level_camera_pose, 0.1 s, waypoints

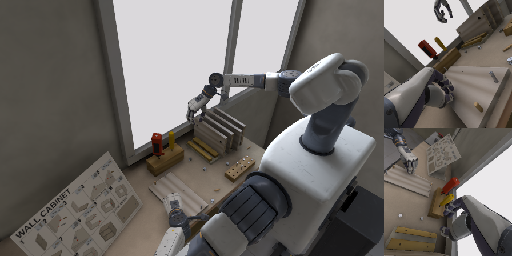R 51 798 1022, -1 100 0, -89 -1 -46, 28, tips 15 25 125, 24 67 126, 6 68 126, -10 40 66, -21 39 60. L -38 997 670, -10 90 42, 21 43 -88, 2, tips 15 -39 124, 24 -56 125, 6 -56 125, -10 -41 66, -21 -39 59. Base. Camera 1031, 2 64 77, 100 -4 0
R513699505499600500411499454028t500500500i500500500m500500500r500500500l500500500 L490749417490590542521543412002t500500500i500500500m500500500r500500500l500500500 B500500500

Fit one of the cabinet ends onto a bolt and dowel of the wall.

R525705513500600500420500440023t500501500i500499500m500499500r500501500l500500499 L490751417491591540520541411021t500520504r500500499 B500499500
